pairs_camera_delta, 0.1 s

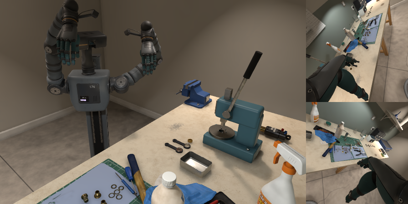R -326 -181 930, -2 91 42, 10 42 -90, 96, tips 15 -12 123, 21 106 124, 4 106 125, -13 107 122, -28 104 102. L -42 -170 1151, -2 91 42, -10 -42 90, 96, tips 15 12 123, 21 -106 124, 4 -106 125, -13 -107 122, -28 -104 102. Camera 619, 2 -91 -42

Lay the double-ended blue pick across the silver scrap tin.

R: position x=+1 y=-18 z=-8 | L: position x=+0 y=+0 z=+0 rotation rx=+0.0 ry=+0.0 rz=-0.1
